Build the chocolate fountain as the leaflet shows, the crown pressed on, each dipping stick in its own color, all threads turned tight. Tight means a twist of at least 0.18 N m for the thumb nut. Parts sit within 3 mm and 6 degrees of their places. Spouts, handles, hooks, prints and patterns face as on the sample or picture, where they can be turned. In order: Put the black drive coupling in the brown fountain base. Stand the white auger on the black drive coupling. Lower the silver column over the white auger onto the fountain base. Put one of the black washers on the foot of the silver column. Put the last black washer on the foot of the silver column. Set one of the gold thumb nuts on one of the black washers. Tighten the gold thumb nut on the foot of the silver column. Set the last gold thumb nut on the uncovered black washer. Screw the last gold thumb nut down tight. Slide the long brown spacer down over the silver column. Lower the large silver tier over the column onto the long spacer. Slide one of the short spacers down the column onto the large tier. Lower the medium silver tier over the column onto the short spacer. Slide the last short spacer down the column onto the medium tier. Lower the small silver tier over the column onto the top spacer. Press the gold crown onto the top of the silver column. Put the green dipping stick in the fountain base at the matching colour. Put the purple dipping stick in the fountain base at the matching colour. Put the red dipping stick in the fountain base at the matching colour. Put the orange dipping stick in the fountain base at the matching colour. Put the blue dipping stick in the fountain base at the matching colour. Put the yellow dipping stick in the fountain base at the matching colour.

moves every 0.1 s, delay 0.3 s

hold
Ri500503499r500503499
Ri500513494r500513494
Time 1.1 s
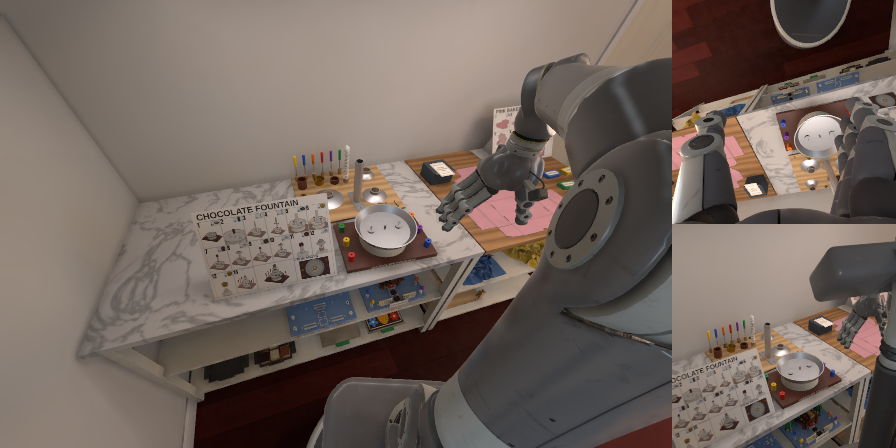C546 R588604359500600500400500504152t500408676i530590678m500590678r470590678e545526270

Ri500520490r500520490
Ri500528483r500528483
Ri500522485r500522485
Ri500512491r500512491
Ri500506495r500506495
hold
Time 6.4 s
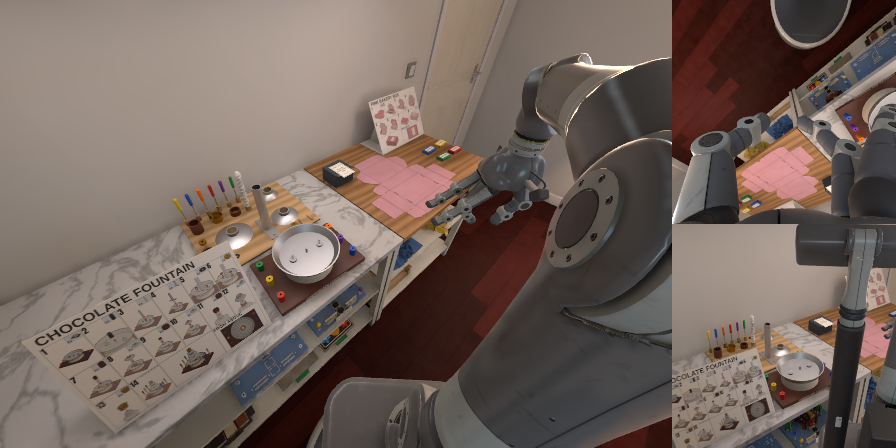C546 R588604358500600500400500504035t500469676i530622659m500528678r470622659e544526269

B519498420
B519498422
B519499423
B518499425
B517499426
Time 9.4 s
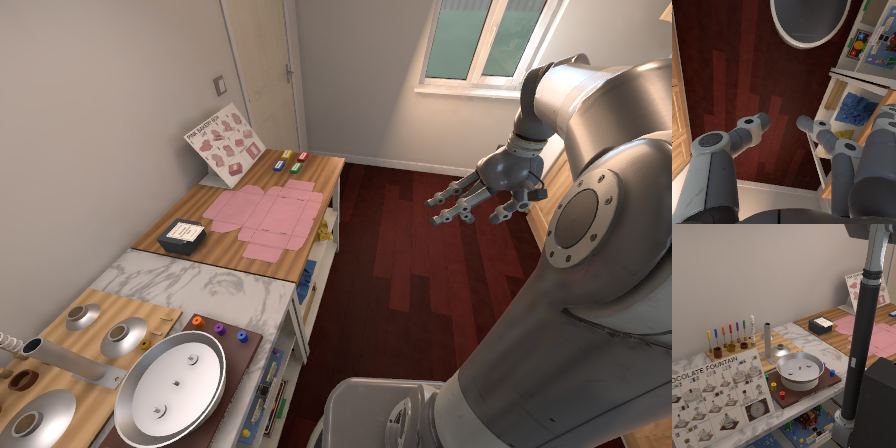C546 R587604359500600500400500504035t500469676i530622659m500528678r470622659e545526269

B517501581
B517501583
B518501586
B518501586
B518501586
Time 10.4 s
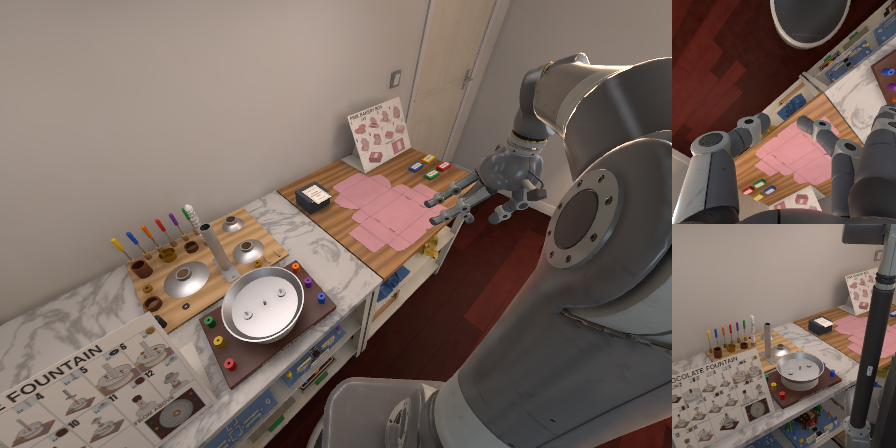C546 R587604359500600500400500504035t500469676i530622659m500528678r470622659e546526269

B516501575
B515501571
B514501567
B512501561
B511501555
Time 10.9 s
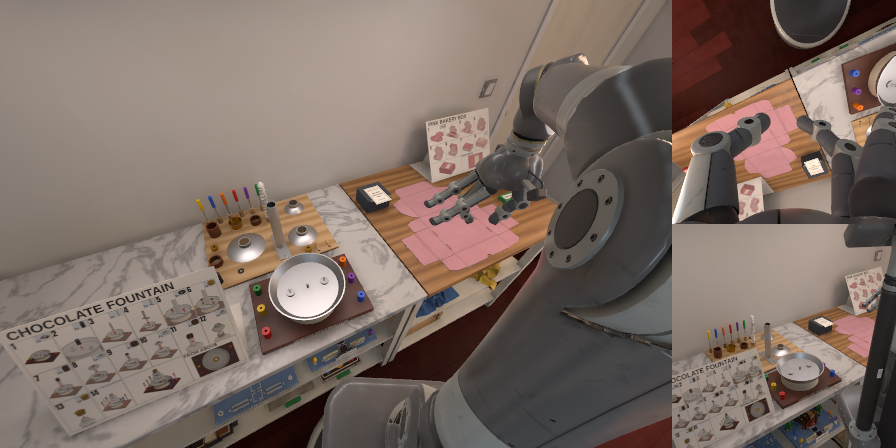C546 R587604359500600500400500504035t500469676i530622659m500528678r470622659e545526269

B511501549
R501500500 B510501542
B508501536
B506501529
B505501522
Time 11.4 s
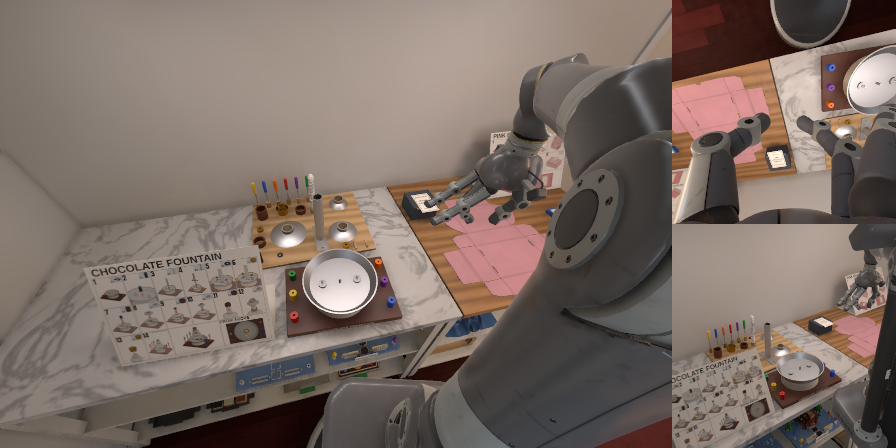C546 R587604359500600500400500504035t500469676i530622659m500528678r470622659e545526269

B503501514
R501500499 B502501507
hold
hold
hold
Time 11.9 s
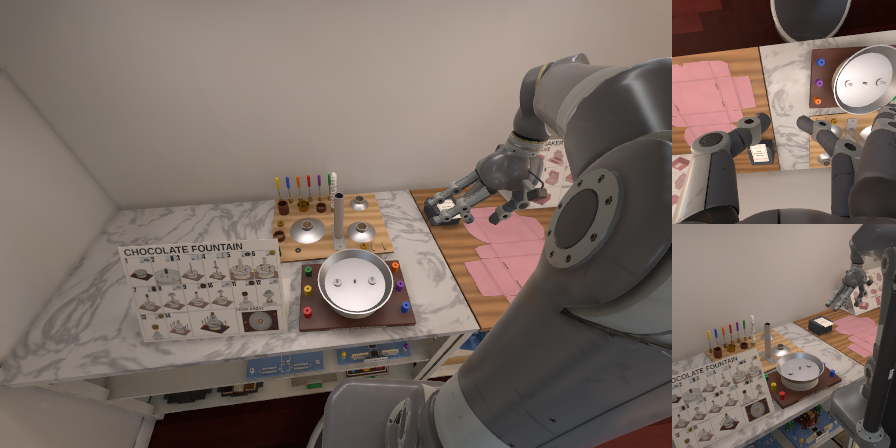C546 R587604359500600500400500504035t500469676i530622659m500528678r470622659e545526270

B500500500
hold
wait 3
R499495500
R497491501
R489490503
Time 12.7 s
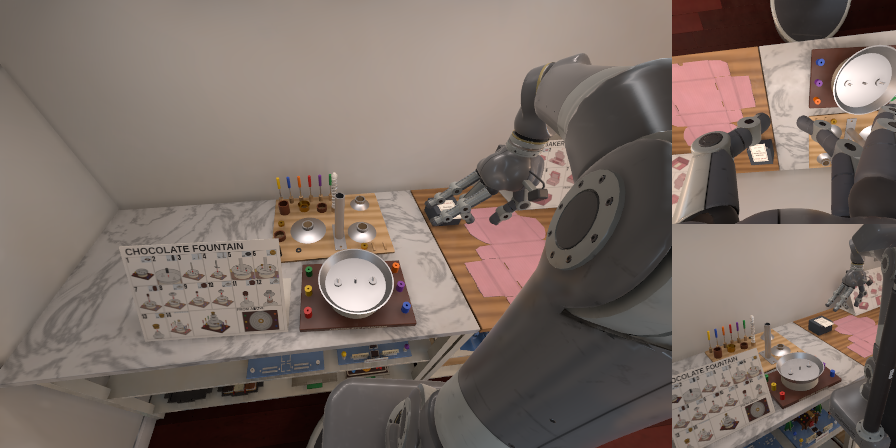C546 R588604359500600500400500504035t500469676i530622659m500528678r470622659e545526270

R479492506
R467496509
R457501511
R450506514
R447510515501500501500
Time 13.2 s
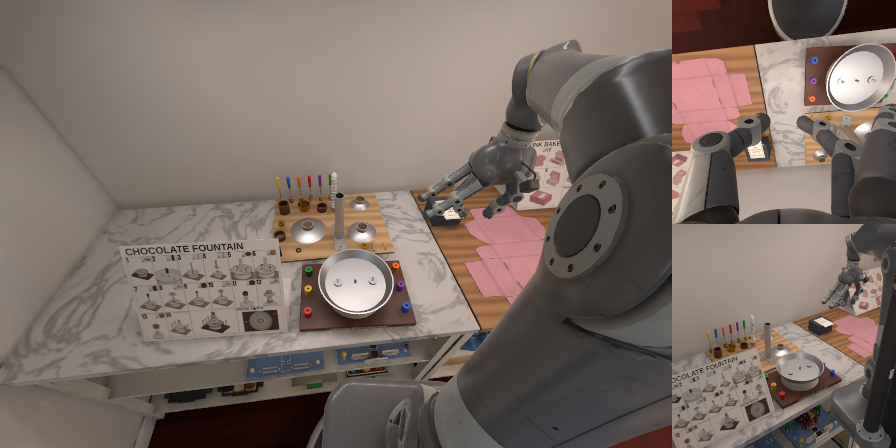C546 R581600361500600500400500504035t500469676i530622659m500528678r470622659e544526269

R446512515
R446513514501500502500
R447514515
R447515515502500501500
R446516515502500502500
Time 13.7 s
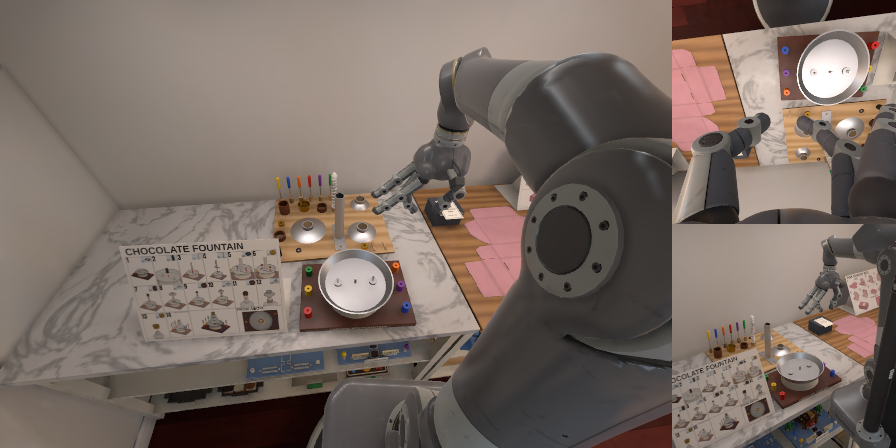C546 R552605368500600501400500505035t500469676i530622659m500528678r470622659e541526270

R447517514502499502500
R448518514502499502500
R448518514502500502500
R448519515502500502500
R448521515502500502500
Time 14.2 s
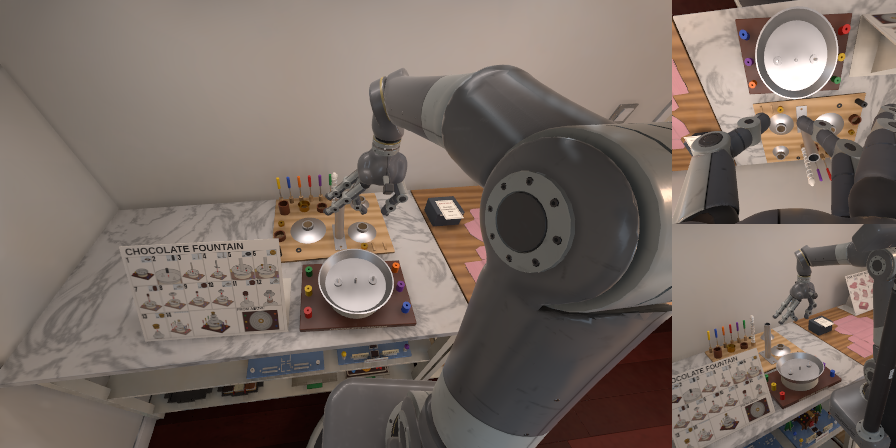C546 R522614377498600503400498504035t500469676i530622659m500528678r470622659e539527278

R449522515502500502500
R450523514502500502500
R451524514502500502500
R451526514503499502500
R452528514
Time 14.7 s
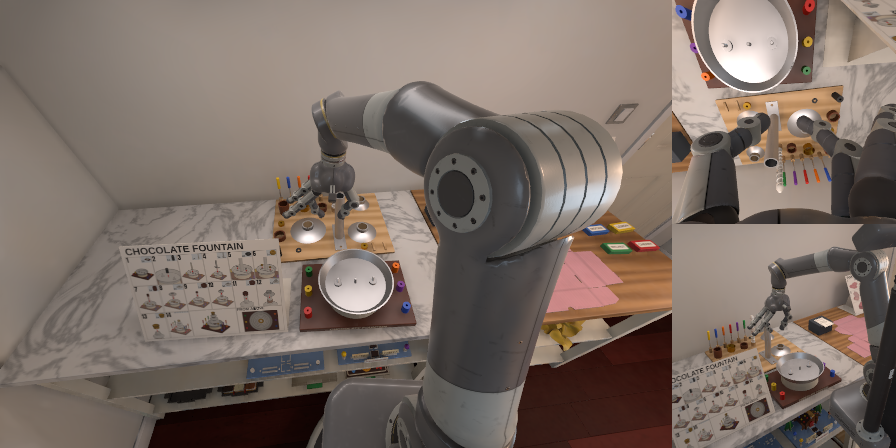C546 R493625385495600505400495505035t500469676i530622659m500528678r470622659e533531291

R453529514502500502500
R455532514
R458535513
R462539512502500501500
R467541510
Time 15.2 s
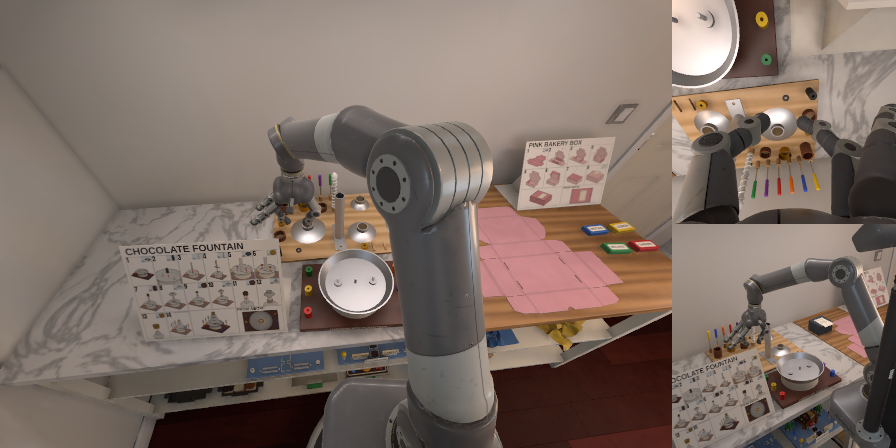C546 R466641392493600507400493504035t500469676i530622659m500528678r470622659e523540307

R477538508
R487532506
R494525503
R498518502
R500514501501500501500
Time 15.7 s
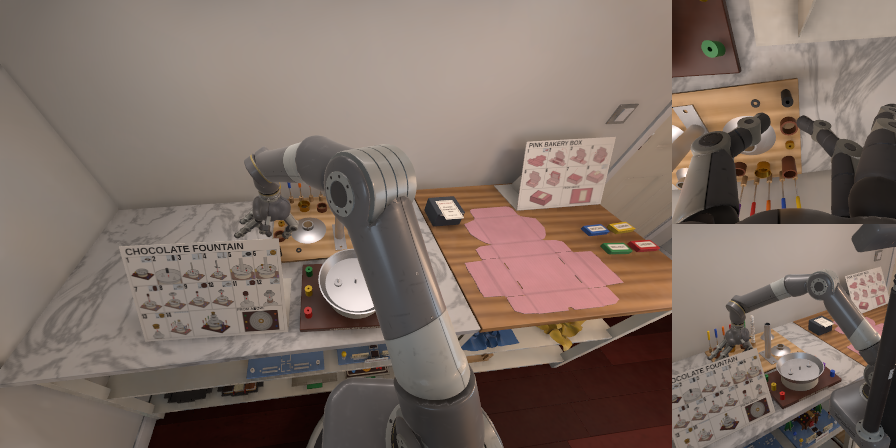C546 R448662397493599508400493505035t500469676i530622659m500528678r470622659e511553320

R500511501
R501508500
R501505500
hold
hold
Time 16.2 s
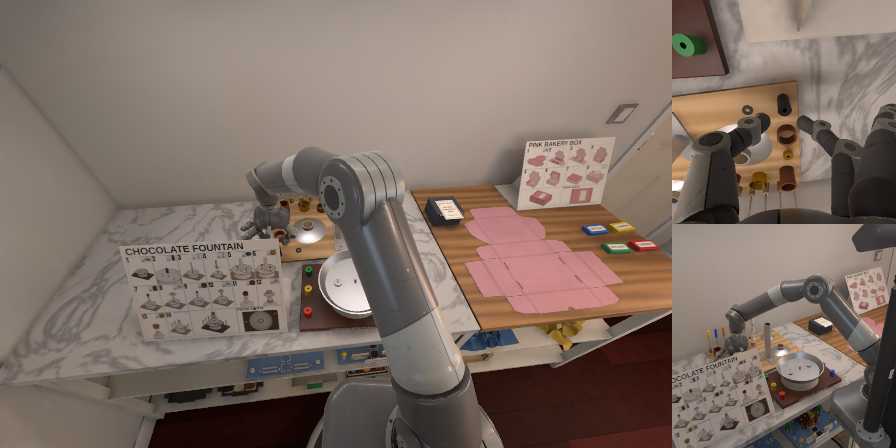C546 R446671398492599509400492504035t500469676i530622659m500528678r470622659e508557324

R500500500
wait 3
R499504501
R497509501
R497514501500499500500
R498516501
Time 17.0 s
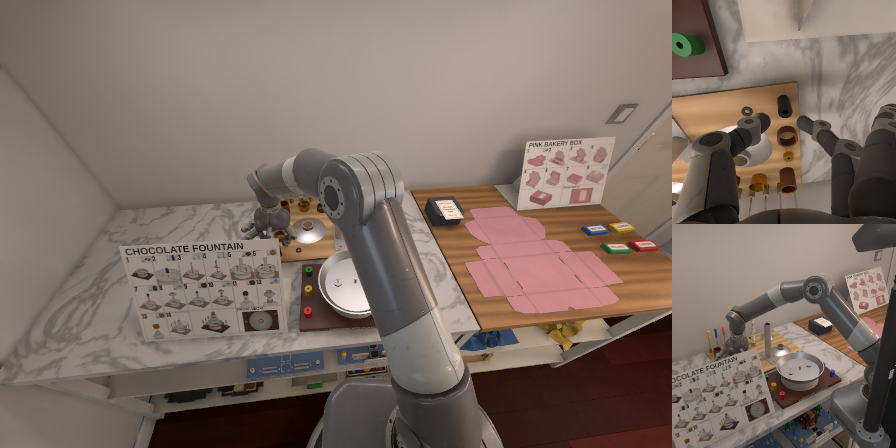C546 R446672398492599509400492504035t500469676i530622659m500528678r470622659e508558324

R499514501
R499510500
R500508499
R500505500
R500503500
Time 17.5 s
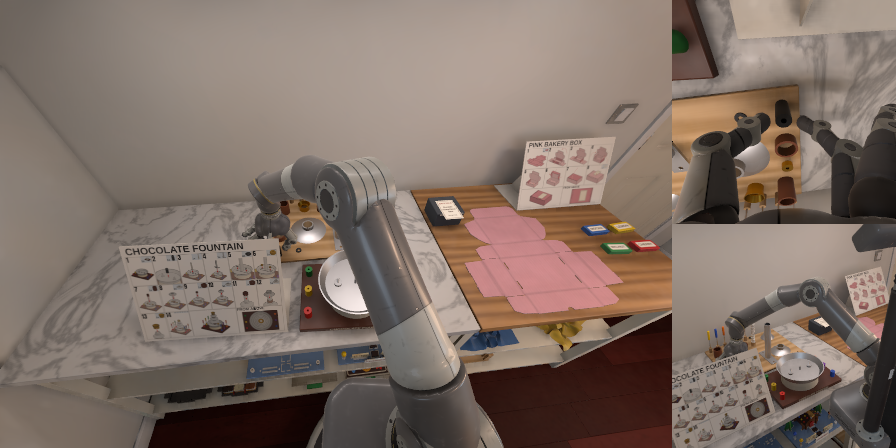C546 R445679399492599509400492504035t500469676i530622659m500528678r470622659e506561326

hold
hold
R501500500
hold
hold
Rt500504500i500502498m500496500r500502498
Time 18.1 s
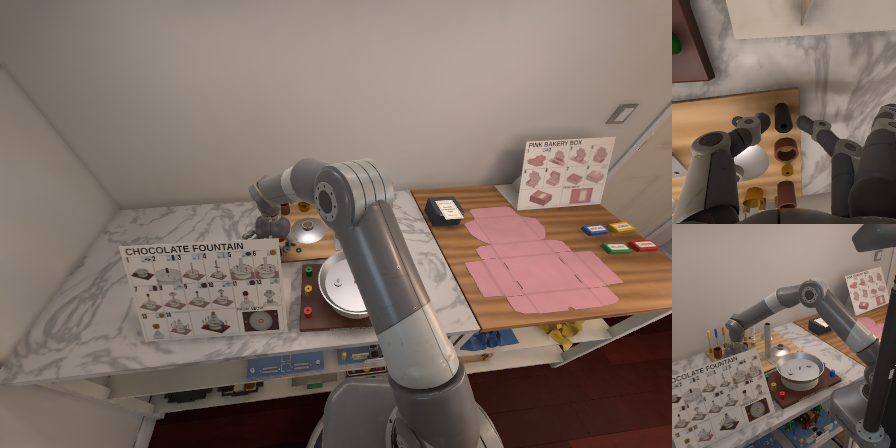C546 R445681398492599509400492504035t500469676i530622659m500528678r470622659e506563327

Rm500495500
Rt500504500m500495500
Rt500504500i500503497m500495500r500503497
Rt500504500m500495500
Rt500504500m500495500
Rt500504501m500495500
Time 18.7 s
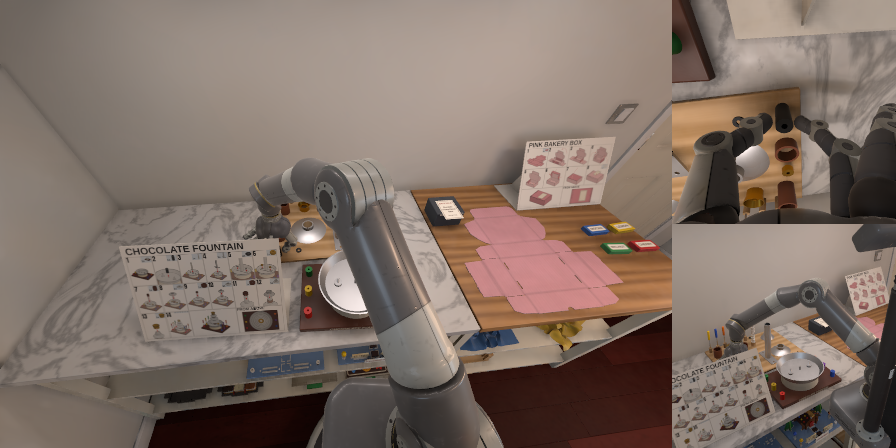C546 R445682398492599509400492504028t500473676i530621660m500524678r470621660e506563327

Rt500500501m500498499
Rt500511496i500502498m500481492r500502498
Rt500522490i500498501m500465482r500498501
R500499500t500531484i500495504m500456473r500495504
R500495500i500493505m500457474r500493505
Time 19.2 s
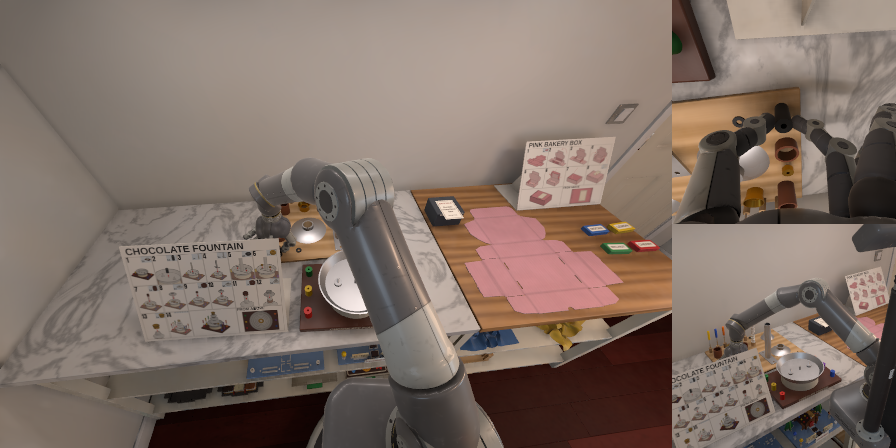C546 R445681398492599509400492504020t500476676i530621660m500520679r470621660e506563327

R501490500t500530485i500495504m500456473r500495504
R507488500t500529486i500497502m500456474r500497502
R516488498
R530488494
R541486489i500501499r500501499
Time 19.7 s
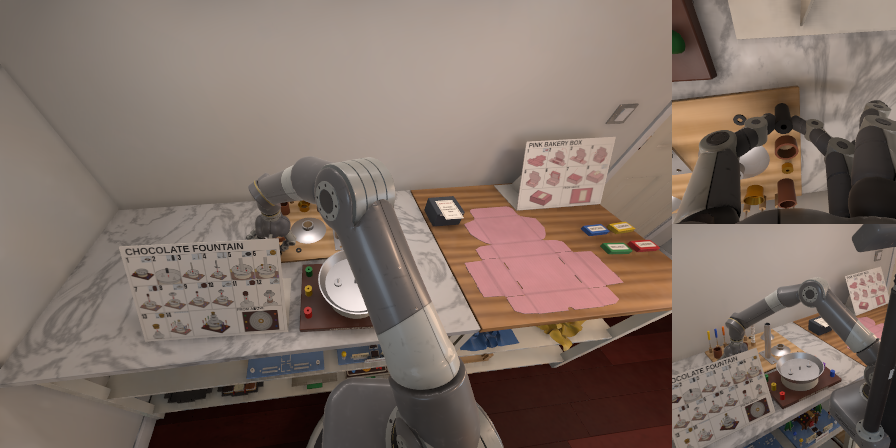C546 R445679398492599509400491504015t500479675i530609669m500517677r470609669e506562327

R546484482
R547482475
R542476469
R536469465
R534466466
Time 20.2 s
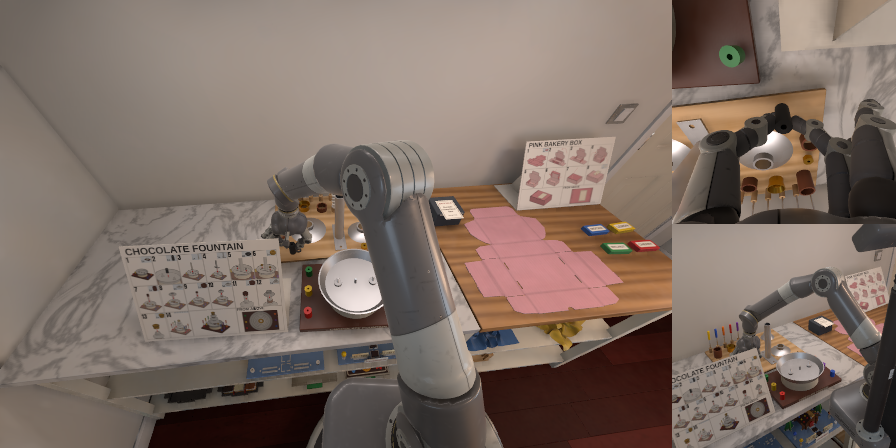C546 R462672393492599510400491503015t500479675i530604673m500517677r470604673e518550320

R536467468
R541473470
R546479472
R549487473
R549494475
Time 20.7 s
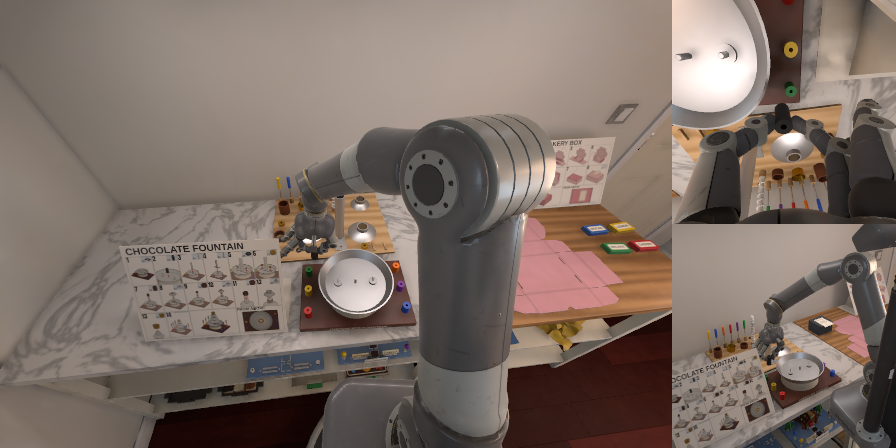C546 R484656376491599510400491503015t500479675i530603673m500517677r470603673e531533297

R542502479
R533509485
R520514492
R509515496
R503513499
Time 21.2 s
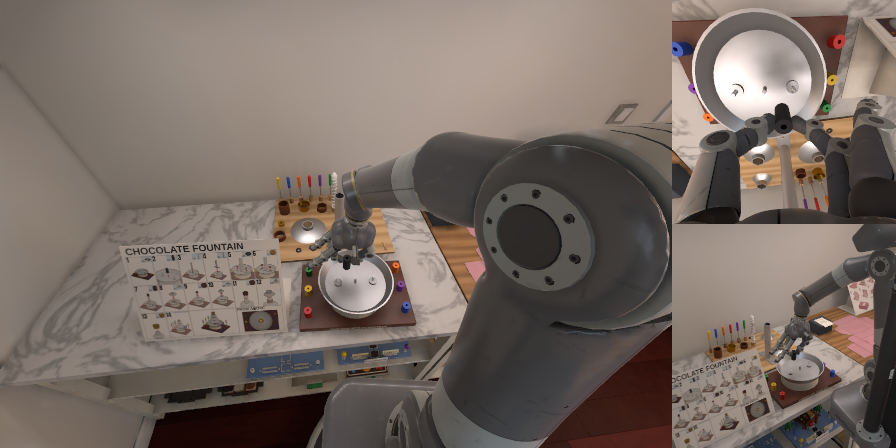C546 R509650361491599510400491503015t500479675i530603673m500517677r470603673e537526276

R501509500
R500505500
R500503500
hold
hold
